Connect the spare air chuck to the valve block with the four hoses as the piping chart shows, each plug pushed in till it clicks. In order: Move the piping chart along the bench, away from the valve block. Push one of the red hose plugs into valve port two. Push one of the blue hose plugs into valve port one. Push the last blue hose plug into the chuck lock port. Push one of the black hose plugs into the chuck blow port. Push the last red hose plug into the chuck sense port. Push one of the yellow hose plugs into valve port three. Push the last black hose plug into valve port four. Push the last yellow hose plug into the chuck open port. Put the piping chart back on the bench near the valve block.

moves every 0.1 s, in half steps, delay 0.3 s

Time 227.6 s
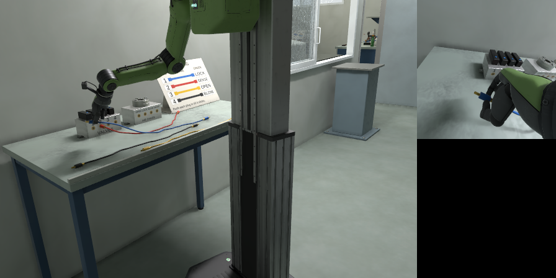C520 R375600587476595480462509592004t517533606i518559607m506545563r490543556e459541612

R508502504 B507500500
R504500502500500500500
hold
hold
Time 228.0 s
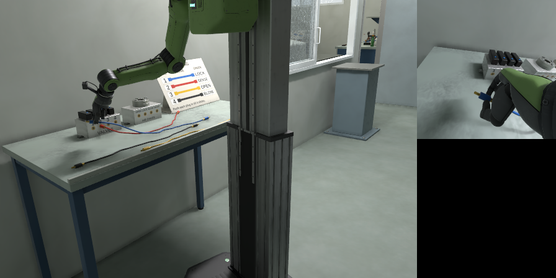C520 R376601587476595481462509592004t517533606i518559607m506545563r490543556e459540613

R503498500
hold
hold
hold
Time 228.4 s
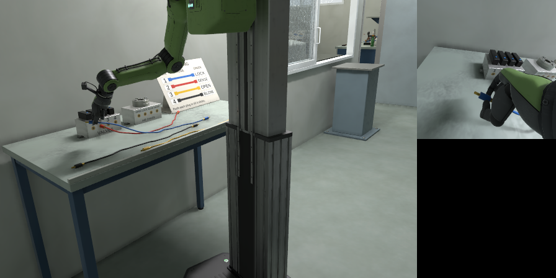C520 R375601587476595481462509592004t517533606i518559607m506545563r490543556e458540613

hold
hold
hold
hold
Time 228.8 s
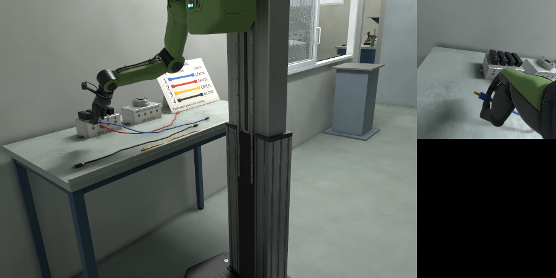C520 R375601587476595481462509592004t517533606i518559607m506545563r490543556e459540613

hold
hold
hold
hold
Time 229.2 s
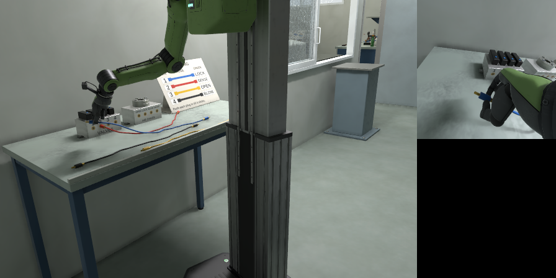C520 R376601587476595481462509592004t517533606i518559607m506545563r490543556e459540613

R514500515502508499500
R529500528505516496500
R540502540506526495500
R541502542508532497500
R542502543508534497500
